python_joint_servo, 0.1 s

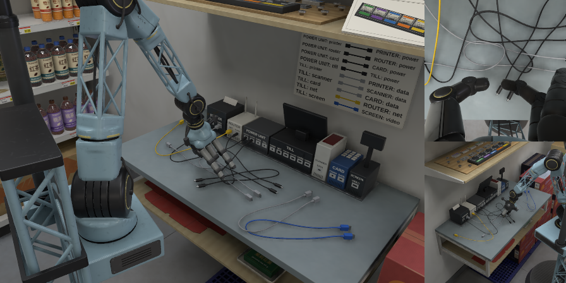R joints -60 16 -35 136 27 14 82, 517 236 83, 29 10 -95, 19 -98 -5, 22, tips 0 -24 158, 30 122 159, 0 22 160, -30 125 157. Torso joints 456. Base. Camera -126 -818 851, 47 73 -49, 85 -53 2
arm.servo_j([-1.051, 0.279, -0.602, 2.376, 0.471, 0.242, 1.440])
arm.gripper.move(0.022)
arm.move_thumb(0.000, -0.024, 0.158)
arm.move_index(0.030, 0.122, 0.159)
arm.move_middle(0.000, 0.022, 0.160)
arm.move_ring(-0.030, 0.125, 0.157)
torso.move(0.456)
base.move(0.000, 0.000, 0.000)

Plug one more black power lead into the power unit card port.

arm.servo_j([-1.169, 0.318, -0.707, 2.346, 0.347, 0.325, 1.683])
arm.move_index(0.030, 0.125, 0.156)
arm.move_middle(0.000, 0.021, 0.160)
arm.move_ring(-0.030, 0.124, 0.157)
